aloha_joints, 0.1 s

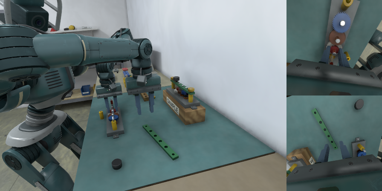R joints 110 26 -107 88 -72 83 -54, 497 -105 128, 0 0 -100, -93 -37 0, 34. L joints 109 20 -109 124 -81 70 30, 311 37 56, 0 0 -100, -93 -37 0, 26. Torso joints 347. Base. Camera 593 -595 384, -18 91 -37, 98 16 -8
[1.905, 0.357, -1.906, 2.156, -1.419, 1.225, 0.532, 0.23, 1.922, 0.452, -1.869, 1.529, -1.249, 1.452, -0.941, 0.31, 0.347, 0.000, 0.000, 0.000]

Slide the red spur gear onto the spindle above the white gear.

[1.893, 0.353, -1.917, 2.155, -1.437, 1.217, 0.538, 0.01, 1.922, 0.452, -1.869, 1.529, -1.249, 1.452, -0.941, 0.31, 0.347, 0.000, 0.000, 0.000]
